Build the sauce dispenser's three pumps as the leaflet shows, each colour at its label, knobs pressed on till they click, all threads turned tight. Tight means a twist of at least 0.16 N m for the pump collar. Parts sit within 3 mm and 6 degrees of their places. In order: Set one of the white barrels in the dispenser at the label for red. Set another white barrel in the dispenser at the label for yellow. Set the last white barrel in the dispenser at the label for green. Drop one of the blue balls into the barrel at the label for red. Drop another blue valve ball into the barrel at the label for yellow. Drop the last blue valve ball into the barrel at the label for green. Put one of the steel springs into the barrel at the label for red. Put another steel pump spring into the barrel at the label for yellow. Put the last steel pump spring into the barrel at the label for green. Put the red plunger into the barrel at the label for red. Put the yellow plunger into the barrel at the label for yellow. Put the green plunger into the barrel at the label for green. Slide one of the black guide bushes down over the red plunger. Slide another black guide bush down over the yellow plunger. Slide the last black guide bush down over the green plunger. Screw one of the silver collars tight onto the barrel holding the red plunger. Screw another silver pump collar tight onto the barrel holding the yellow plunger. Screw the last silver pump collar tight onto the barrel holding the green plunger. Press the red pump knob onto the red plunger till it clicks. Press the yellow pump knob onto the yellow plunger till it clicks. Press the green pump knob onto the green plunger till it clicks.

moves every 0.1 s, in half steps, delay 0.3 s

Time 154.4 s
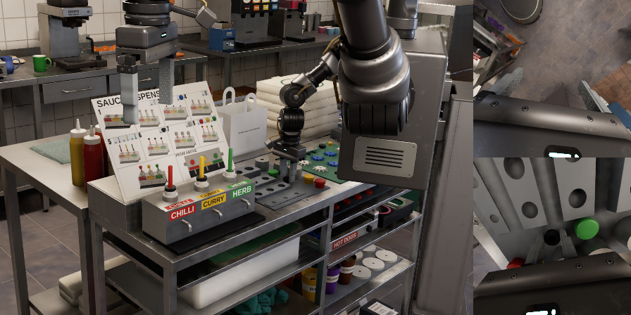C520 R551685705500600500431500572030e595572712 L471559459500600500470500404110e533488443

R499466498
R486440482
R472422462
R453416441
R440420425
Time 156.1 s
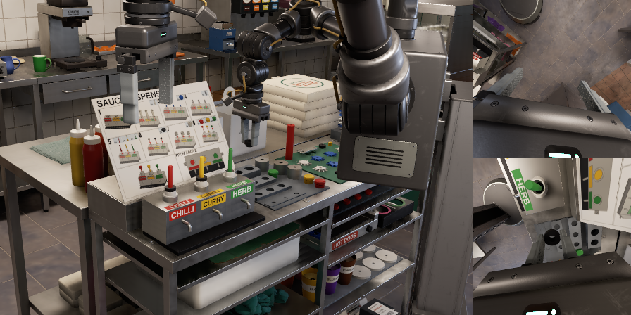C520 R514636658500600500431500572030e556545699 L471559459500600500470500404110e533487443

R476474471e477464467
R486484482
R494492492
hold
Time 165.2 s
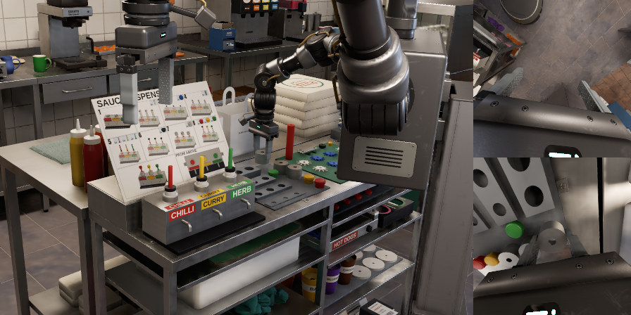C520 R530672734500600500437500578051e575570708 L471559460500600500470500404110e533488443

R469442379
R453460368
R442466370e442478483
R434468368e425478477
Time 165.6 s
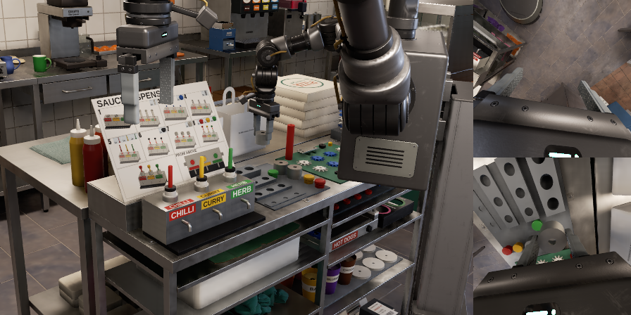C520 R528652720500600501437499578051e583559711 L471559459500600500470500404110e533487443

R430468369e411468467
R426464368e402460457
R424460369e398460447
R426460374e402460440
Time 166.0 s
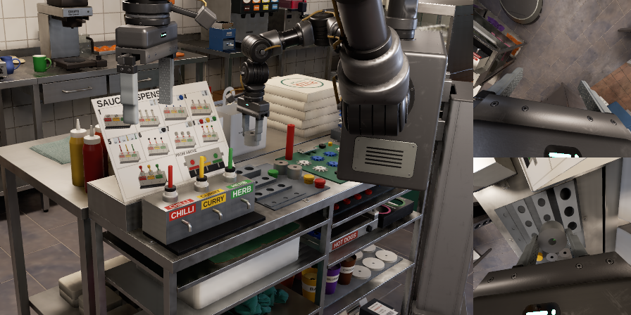C520 R517645695500600501437499578051e574555708 L471559460500600500471500404110e533488444

R432464378e404454430
R431468380e407460425
R431470380e411474420
R430466377e414482414
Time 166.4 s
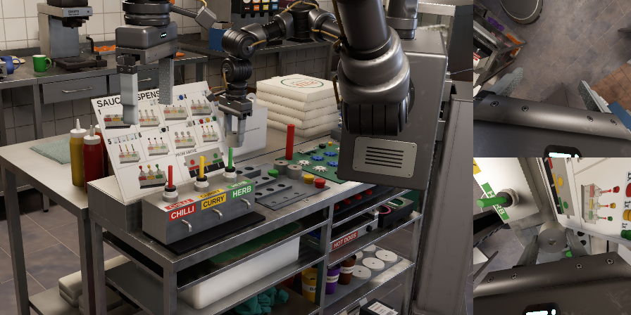C520 R502638670500600501437500578051e554548698 L471559459500600500470500404110e533487443

R429462379e421474406
R424456367e420458383
R416454357e423458365
R423464365e434474370
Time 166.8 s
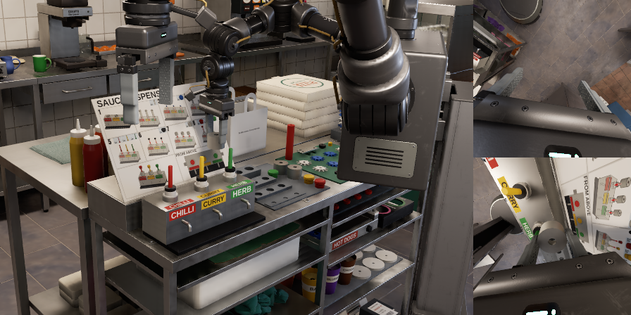C520 R489631646500600500437500578051e536541682 L471559459500600500470500404110e533488443

R436480387
R453492416
R466500440
R481508468
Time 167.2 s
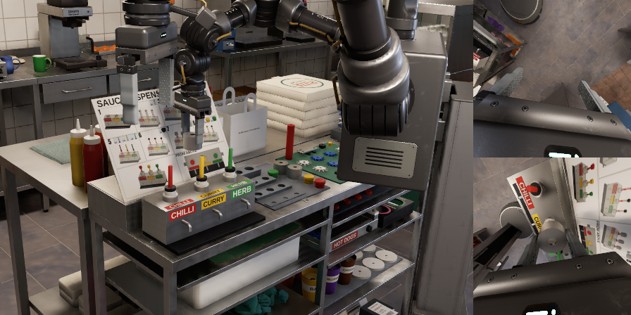C520 R473624620501600501437500578051e521535658 L471559459500600500470500404110e533488444

R491514487
R498512500
hold
hold
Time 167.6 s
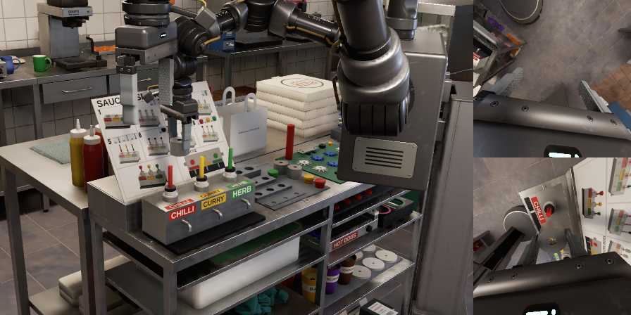C520 R467624609500600500437500578051e515536643 L471559459500600500470500404110e533488443

hold
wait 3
R490512489
R479526478
R472544472500500502500
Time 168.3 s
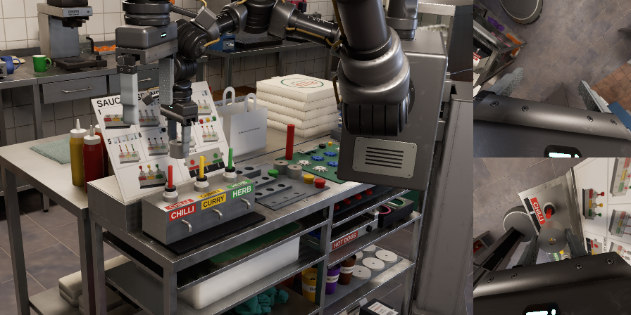C520 R467625609500600500437500578051e515537643 L471559459500600500470500404110e533488443

R475554477
R485556486
R495550495
R500538502
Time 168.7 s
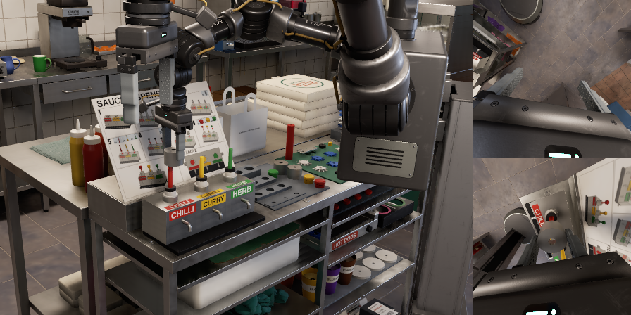C520 R463631605500600500437500578051e512541638 L471559459500600500470500404110e533488443

R501524502
R502512500
hold
hold
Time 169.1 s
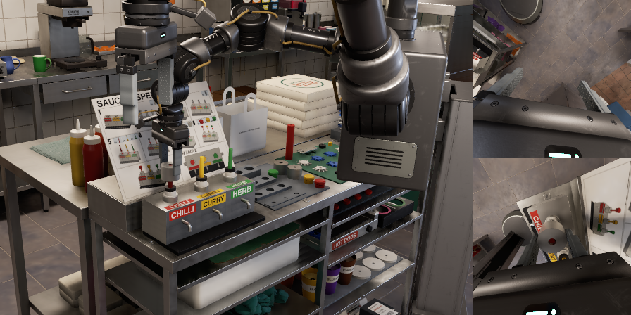C520 R462640604499600500437500578051e510548636 L471559459500600500470500404110e533488443

hold
hold
hold
hold
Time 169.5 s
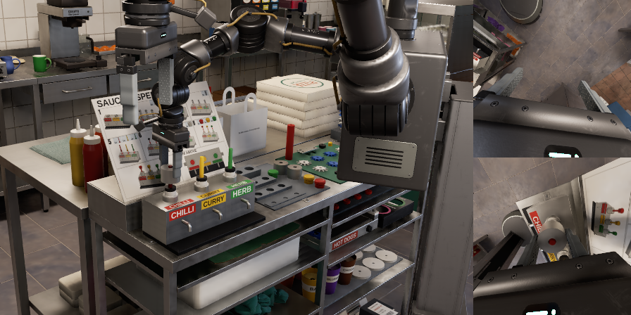C520 R462642604499600500437500578051e510549636 L471559459500600500470500404110e533488443

hold
R500498500
hold
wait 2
R500502502500490500500
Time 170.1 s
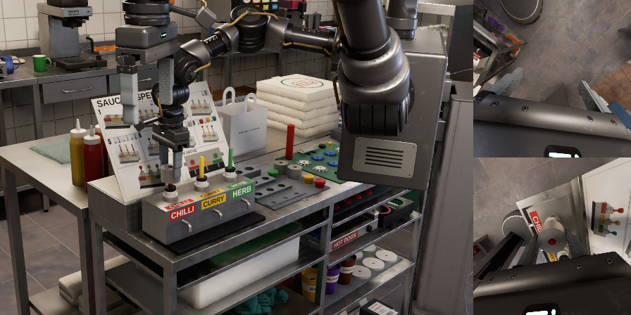C520 R462641604499600500437500578051e510549636 L471559459500600500470500404110e533488443

R500504500500474500500
R500510500500452500500
R500514500500432500500
R500518502500416500500
R500518502500406500500
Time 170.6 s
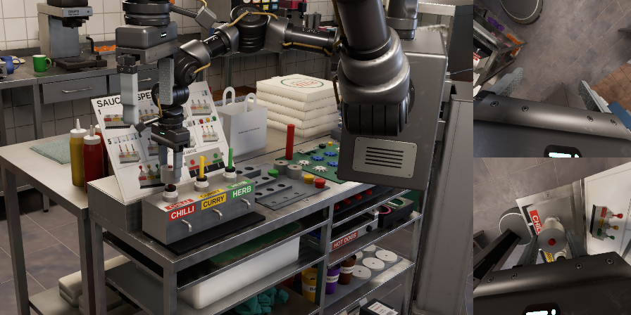C520 R462642604499600500429500571051e510549636 L471559459500600500470500404110e533488443

R500516502500402500500
R500514500500404500500e498502491
R500516500500412500500e497512495
R500522500500424500500e497518497
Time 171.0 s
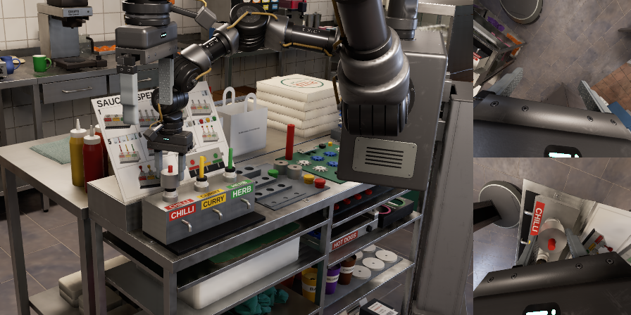C520 R462646604500600500402500521051e510548634 L471559459500600500470500404110e533488443

R498520501500448500500
R500520502500472500500
R500516500500488500500
R502516500
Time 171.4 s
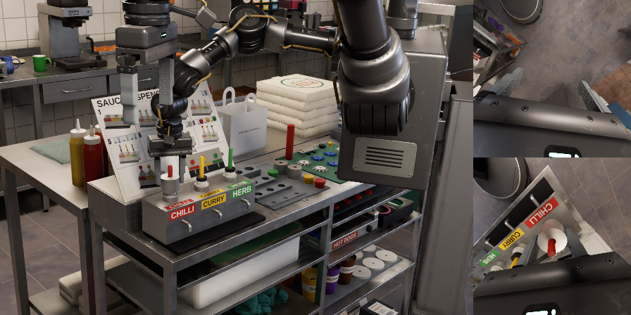C520 R461649604500600500406500465051e510549632 L471559459500600500470500404110e533488443

hold
R500504500
hold
hold
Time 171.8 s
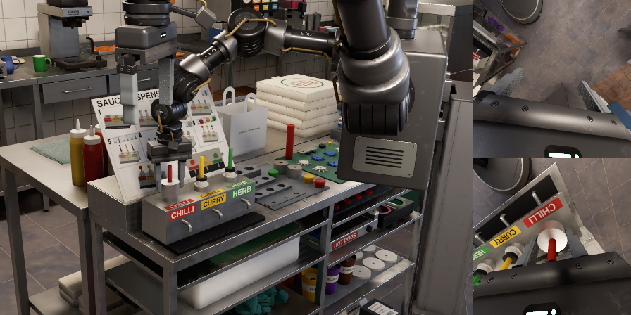C520 R462652604500600500410500457051e509551631 L471559459500600500470500404110e533487443

R500502500500532500500
R498502500500566500500
R498502500500600500500
R498502500500616500500
R498502501500626500500
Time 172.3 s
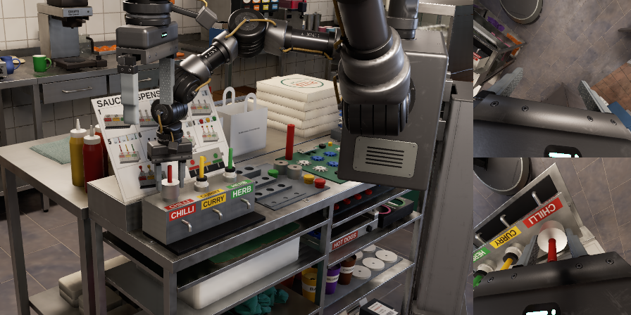C520 R462652604500600500408500462051e509552632 L471559459500600500470500404110e533488443

R498502501500628500500
R498502501500630500500
R498502501500630502500
R498502501500632502500e502518507
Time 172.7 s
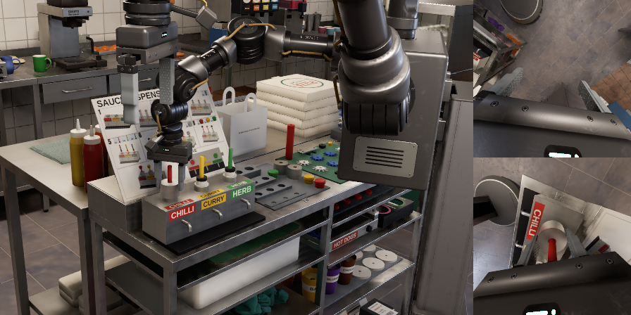C520 R461652604500600500406500533051e509557634 L471559459500600500470500404110e533488443

R500502502500628502500e499504506
R500502502500630500500e498498500
R500502502500628500500e498502500
R500502502500628500500e500500498
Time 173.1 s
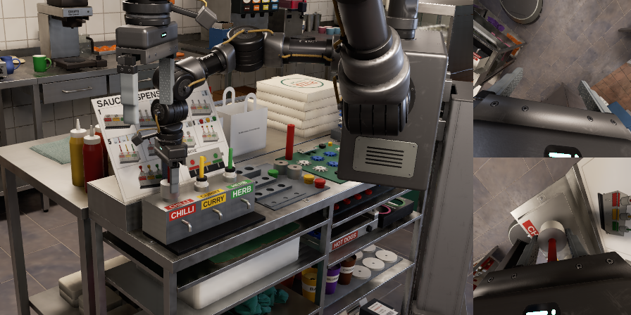C520 R461653605500600500464500593051e509562636 L471559459500600500470500404110e533487443

R500502502500626500500e499498498
R500502502500628500500e499500498
R500502502500628500500e498504500
R500502502500630500500e498504500
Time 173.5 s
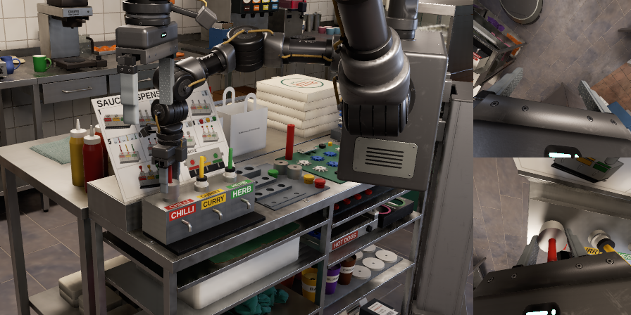C520 R461653605500600500548500588051e509562636 L471559459500600500471500404110e533488444

R500502502500630500500e500498498
R500502502500628500500e500496498
R501502502500628500500e501502502
R500502500500628500500e500502500
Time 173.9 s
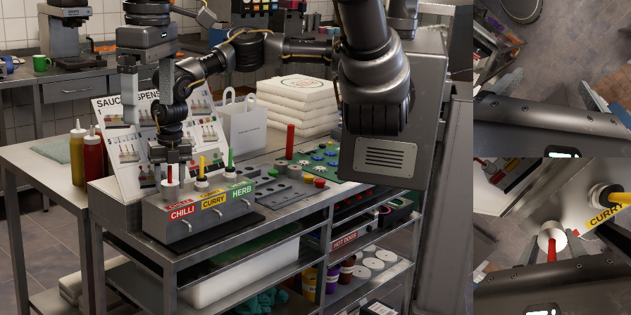C520 R461653605500600501598500521051e509562635 L471559459500600500470500404110e533488443

R500502500500628500500e500502500
R500502500500628500500e500502500
R500502500500622500500e498502501
R500502500500594500500
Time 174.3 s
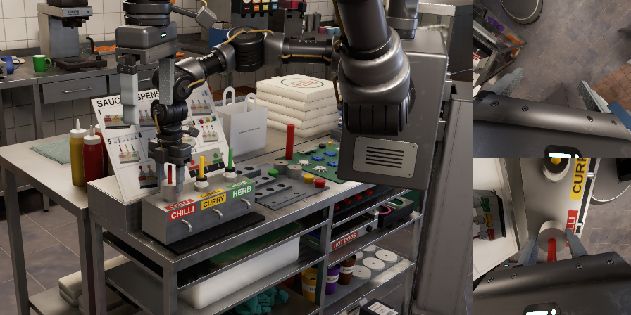C520 R462653605501600500580500440051e509562635 L471559459500600500471500404110e533487443

R500502500500562500500
R500502500500530500500
hold
hold
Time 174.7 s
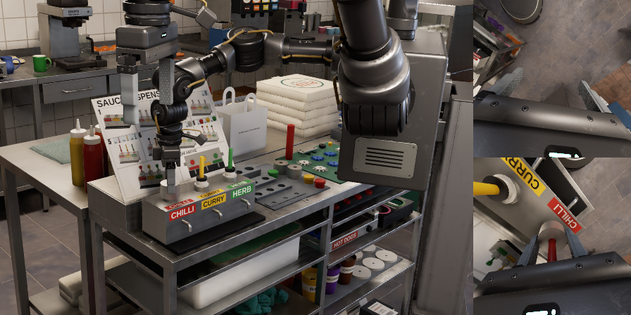C520 R462653605501600500513500401051e509562635 L471559459500600500470500404110e533488444

hold
R500502500500498500511
hold
hold
hold
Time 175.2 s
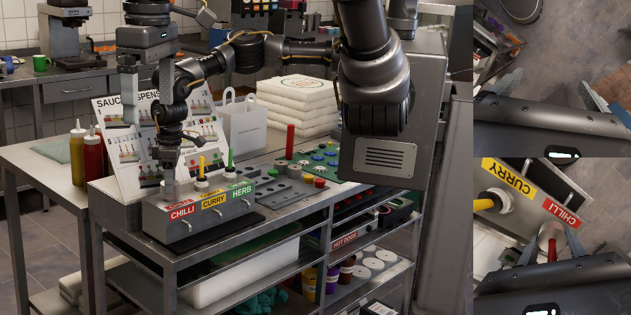C520 R462653605501600500500500400051e509563636 L471559459500600500470500404110e533488444

hold
hold
R502500500500484500500
R500500502500454500500
R500500502500418500500e498476493
